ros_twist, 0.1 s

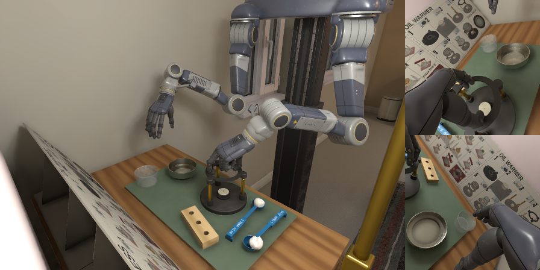R 500 -248 1005, 5 2 -100, 90 43 5, 96, tips 15 -12 123, 21 106 124, 4 106 125, -13 107 122, -28 104 102. L 472 49 950, -8 -18 -98, -82 58 -3, 60, tips 16 -19 123, 24 -95 125, 6 -94 125, -10 -40 66, -21 -39 60. Base. Camera 971 484 1364, -62 -67 -41, -73 68 -2

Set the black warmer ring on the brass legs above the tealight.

right_twist: {linear: {x: 0.000, y: 0.000, z: 0.000}, angular: {x: 0.00, y: 0.00, z: 0.00}}
right_gripper: {position: 0.096}
right_thumb: {thumb_x: 0.000, thumb_y: 0.000, thumb_z: 0.000}
right_index: {index_x: 0.000, index_y: 0.000, index_z: 0.000}
right_middle: {middle_x: 0.000, middle_y: 0.000, middle_z: 0.000}
right_ring: {ring_x: 0.000, ring_y: 0.000, ring_z: 0.000}
right_little: {little_x: 0.000, little_y: 0.000, little_z: 0.000}
left_twist: {linear: {x: 0.000, y: 0.000, z: 0.000}, angular: {x: 0.00, y: 0.00, z: 0.00}}
left_gripper: {position: 0.096}
left_thumb: {thumb_x: 0.000, thumb_y: 0.000, thumb_z: 0.000}
left_index: {index_x: 0.000, index_y: 0.000, index_z: 0.000}
left_middle: {middle_x: 0.003, middle_y: -0.010, middle_z: 0.000}
left_ring: {ring_x: 0.000, ring_y: 0.000, ring_z: 0.000}
left_little: {little_x: 0.000, little_y: 0.000, little_z: 0.000}
cmd_vel: {linear: {x: 0.000, y: 0.000}, angular: {z: 0.00}}
